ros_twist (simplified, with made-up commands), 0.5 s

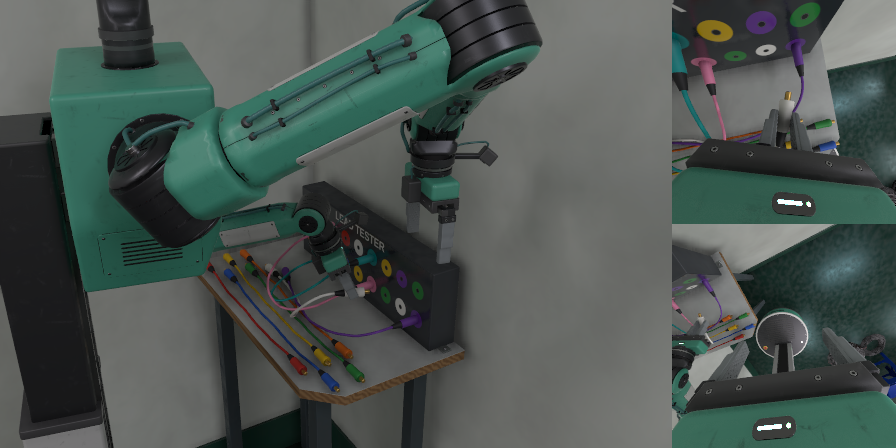R 490 -109 1220, 0 0 -100, 0 -100 0, 110. L 471 217 946, 40 -7 -91, -17 -99 0, 18. Base. Camera 20 -1059 1738, 28 86 -42, 95 -31 0

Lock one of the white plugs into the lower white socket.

right_twist: {linear: {x: 0.000, y: -0.001, z: 0.000}, angular: {x: 0.00, y: 0.00, z: 0.00}}
right_gripper: {position: 0.110}
left_twist: {linear: {x: 0.142, y: 0.035, z: -0.147}, angular: {x: 0.01, y: -0.01, z: 0.66}}
left_gripper: {position: 0.000}
cmd_vel: {linear: {x: 0.000, y: 0.000}, angular: {z: 0.000}}
